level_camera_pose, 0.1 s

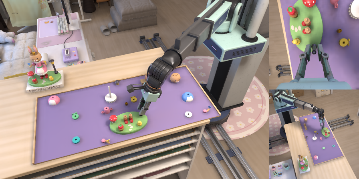R 3 768 631, -33 94 -7, -23 -1 97, 20. Base. Camera 1669, -3 71 70, 100 4 0
R501692408467594493477499597020 B500500500

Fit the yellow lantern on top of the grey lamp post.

hold
